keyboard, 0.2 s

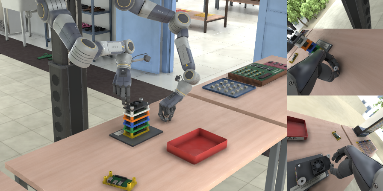R -67 711 1734, 0 100 0, -4 0 -100, 22, tips 15 28 124, 24 65 125, 6 65 125, -10 40 66, -21 39 59. L 124 872 1905, 0 100 0, 94 0 33, 9, tips 15 -34 124, 24 -57 125, 6 -58 125, -10 -43 56, -22 -42 51. Base. Camera 1686, 0 37 93, 100 -1 0

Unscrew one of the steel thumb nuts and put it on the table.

R> f3 w1 x1 L> x9 thumb -1 6 1 index 0 -2 1 middle 0 -4 2
